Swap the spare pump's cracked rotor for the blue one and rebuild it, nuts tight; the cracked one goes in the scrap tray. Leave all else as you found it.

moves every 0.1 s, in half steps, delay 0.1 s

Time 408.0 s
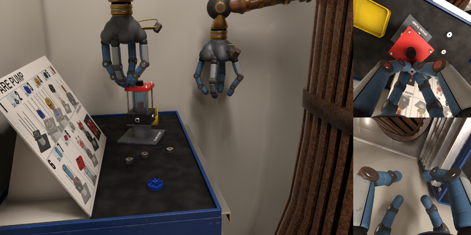C518 R532572542500600500405500533066t500457679i542500679m500542679r458500679e632472539 L460551490500600500599500486013t500516678i516500679m500483678r484501679e502461396

L502498499500394500500e538536512
L502498499499394502500
L502498499499394502500e537532516
L502498499499394502500t500494497i490500495m500508496r510499495
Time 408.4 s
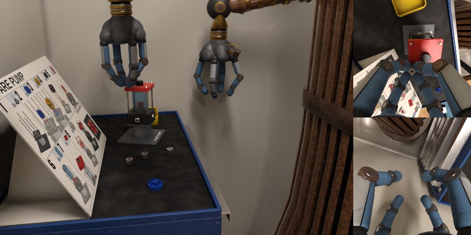C518 R532572542500600500405500533066t500457679i542500679m500542679r458500679e632472539 L460551490501600500578499562013t500516678i516501679m500483678r484501679e510469399

L502498499499394502500t500499499i498500499m500502499r502500499e536528520
L502498499499408502500t500501500i501500500m500499500r499500500
L502494499499484502500t500501500i501500500r499500500
L502490499499564502500t500502500i502500500m500499500r499500500e473480484
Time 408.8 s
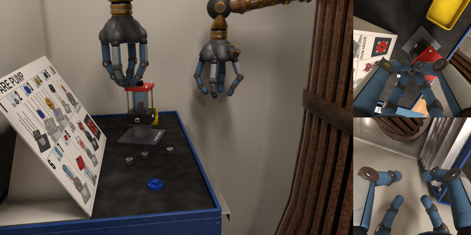C518 R532572543500600500405500533066t500457679i542500679m500542679r458500679e632472539 L460550490500600500522500598016t500518679i518501679m500482679r482500679e518475403

L502490499500600500500i502500499m500498499r498500499e457468476
L501492498500608500500t500505500i506500499m500495499r495500499e458466478
L502494499500608500500i505500500m500495500e460464481
L504494499501606498500
